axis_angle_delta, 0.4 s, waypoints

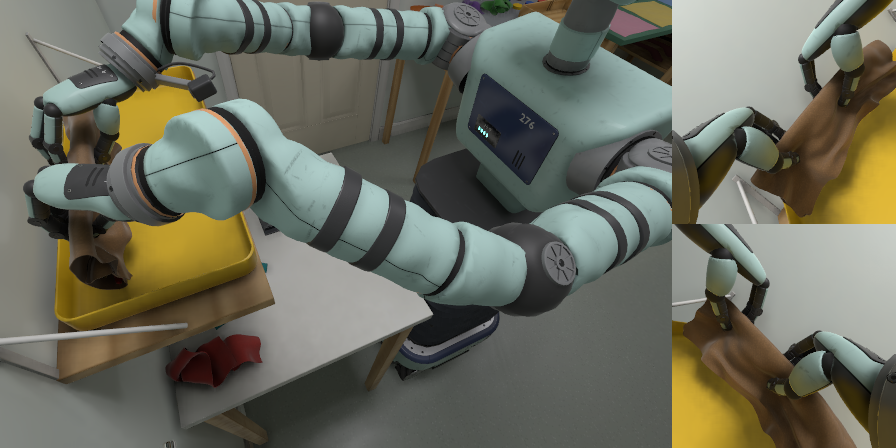R 763 -41 431, 45 23 -86, 82 29 50, 11, tips 13 26 105, 18 50 105, 3 48 105. L 762 55 431, 45 -22 -86, -82 28 -50, 4, tips 13 -29 105, 18 -49 105, 3 -41 106. Base. Camera 616 336 709, -26 -53 -80, -91 40 3

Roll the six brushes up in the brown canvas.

right position: 1.2 0.0 -0.7; rotation: 0.44 -0.90 0.01 1.4; gripper: 0.8; thumb: 0.0 0.2 -0.1; index: 0.0 -0.2 -0.1; middle: 0.0 0.0 0.0
left position: 1.2 0.1 -0.7; rotation: -0.55 -0.83 0.01 1.6; gripper: 0.3; thumb: 0.0 -0.1 0.0; index: 0.0 0.0 0.0; middle: 0.0 0.0 0.0
base: 0.0 0.0 0.0
